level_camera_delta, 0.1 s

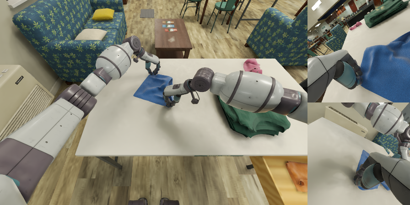R 97 598 411, -1 100 -1, -91 0 41, 0, tips 21 48 154, 31 63 155, 6 61 155. L -6 605 690, 3 100 1, -96 3 -26, 4, tips 22 -46 153, 30 -70 154, 6 -71 154. Base. Head 0 55. Camera 1425, 0 82 57, 100 0 0

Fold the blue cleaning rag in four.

R500500501500500500500t502521493i498487495m500494496 L499504500500500500502t499501500i500499500m500499500 B500500500 E500499
